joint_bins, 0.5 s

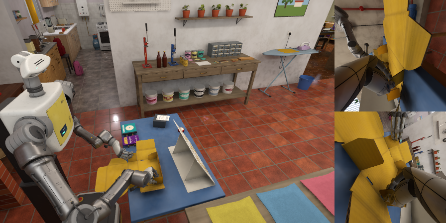R joints 34 45 -67 103 47 -29 -41, 590 -112 815, 50 5 -86, -9 100 1, 0, tips 17 42 134, 26 57 136, 7 56 135, -11 55 130. L joints -18 25 -43 119 -10 -25 -52, 431 111 835, 85 8 -53, -10 100 0, 0, tips 18 -47 132, 20 -64 132, 3 -57 134, -12 -47 128. Torso joints 833. Base. Camera 570 -868 1821, 11 83 -54, 99 -13 0

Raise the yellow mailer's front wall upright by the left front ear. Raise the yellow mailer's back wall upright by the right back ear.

135 129 123 126 143 125 126 0 129 134 125 127 125 126 127 127 127 128 128 128 128 128 128 128 128 128 128 0 128 128 128 128 128 128 128 128 128 128 128 128 128 128 128 128
